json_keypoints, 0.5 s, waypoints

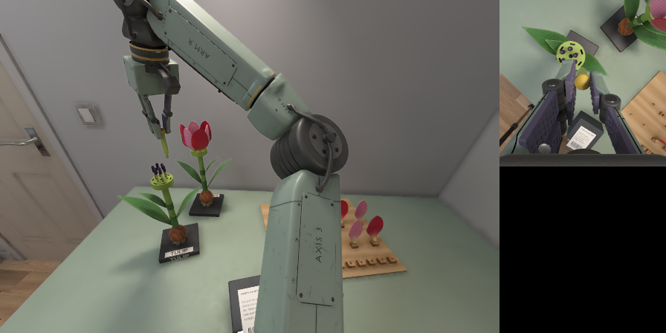R 613 335 435, 13 23 -97, 86 -51 -1, 15. Base. Head 14 31. Camera 243 22 590, 83 21 -52, 24 -97 0
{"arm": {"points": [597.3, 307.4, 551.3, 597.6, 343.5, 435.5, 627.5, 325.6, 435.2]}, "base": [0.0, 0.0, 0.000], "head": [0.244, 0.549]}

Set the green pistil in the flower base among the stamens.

{"arm": {"points": [586.0, 341.0, 535.3, 586.0, 371.0, 418.3, 612.2, 358.5, 418.7]}, "base": [-0.1, -0.1, 0.000], "head": [0.242, 0.549]}
